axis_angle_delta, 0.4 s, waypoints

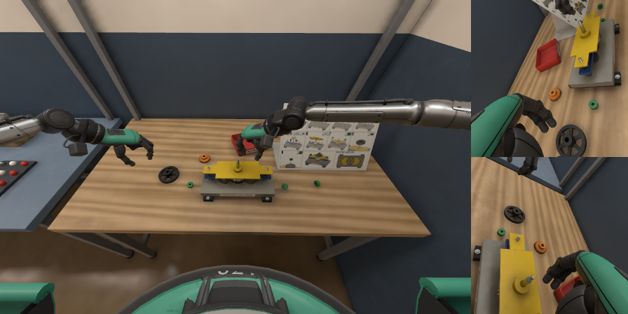R 463 -50 202, 0 0 -100, 59 81 0, 42, tips 15 19 125, 24 76 126, 7 75 125, -10 41 66, -21 39 59. L 447 331 193, 0 1 -100, -63 77 1, 40, tips 15 -19 125, 24 -74 125, 6 -75 126, -10 -40 66, -21 -39 60. Base. Head 0 47. Camera 90 0 607, 66 0 -75, 0 -100 0

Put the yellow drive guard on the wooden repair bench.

right position: 0.3 4.0 -0.3; rotation: -0.15 -0.20 0.97 1.0; gripper: 4.3; thumb: 0.0 0.0 0.0; index: 0.0 0.0 0.0; middle: 0.0 0.1 0.0; ring: 0.0 0.0 0.0; little: 0.0 0.0 0.0
left position: 0.0 0.0 -0.1; rotation: 0.17 -0.01 0.99 0.5; gripper: 4.0; thumb: 0.0 0.0 0.0; index: 0.0 0.0 0.0; middle: 0.0 0.1 0.0; ring: 0.0 0.0 0.0; little: 0.0 0.0 0.0
base: 0.0 0.0 0.0
head: 0.0 -0.1
